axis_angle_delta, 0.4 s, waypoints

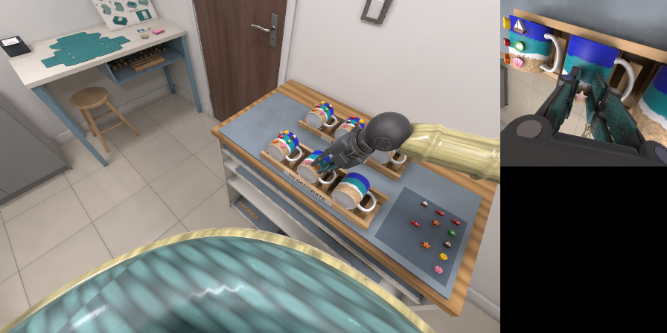R 586 50 916, 11 43 -90, -20 -87 -44, 19. Base. Camera 114 38 1439, 52 31 -80, 52 -86 0

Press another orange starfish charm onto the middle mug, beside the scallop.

position: 0.0 0.0 -0.1; gripper: 3.4
base: 0.0 0.0 0.0
